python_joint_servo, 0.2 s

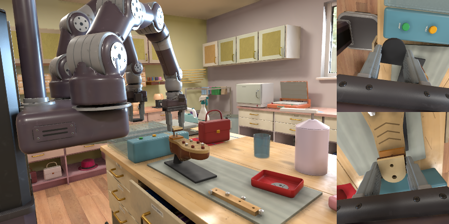R joints -35 40 31 67 0 42 -50, 448 84 976, 1 0 -100, -100 8 -1, 47. L joints 9 16 23 125 -1 17 -103, 337 233 1012, -1 0 -100, 100 -8 -1, 42. Torso joints 809. Base. Camera -96 -712 1178, 53 83 -14, 84 -54 -5
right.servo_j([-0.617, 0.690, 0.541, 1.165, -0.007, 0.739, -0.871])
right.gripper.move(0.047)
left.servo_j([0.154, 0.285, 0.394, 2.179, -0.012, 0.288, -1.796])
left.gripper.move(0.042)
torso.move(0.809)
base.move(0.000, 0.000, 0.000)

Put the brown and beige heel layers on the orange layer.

right.servo_j([-0.616, 0.707, 0.547, 1.159, -0.007, 0.722, -0.871])
right.gripper.move(0.037)
left.gripper.move(0.032)
